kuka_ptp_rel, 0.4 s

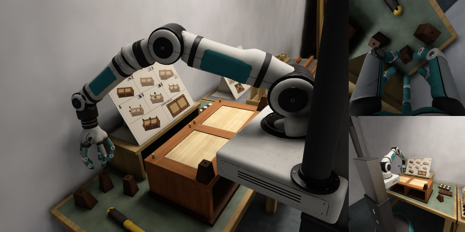R joints -22 61 62 10 61 21, 668 293 877, -12 12 -99, 99 -5 -13, 57, tips 0 -36 146, 35 -11 146, 21 29 146, -21 29 147, -34 -11 147. Torso joints 714. Base. Camera -134 651 1457, 62 -63 -46, -75 -66 -11

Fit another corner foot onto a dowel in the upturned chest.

PTP_REL {A1 0.02, A2 3.35, A3 -1.86, A4 0.16, A5 -1.46, A6 -0.33}
GRIP(56.6)
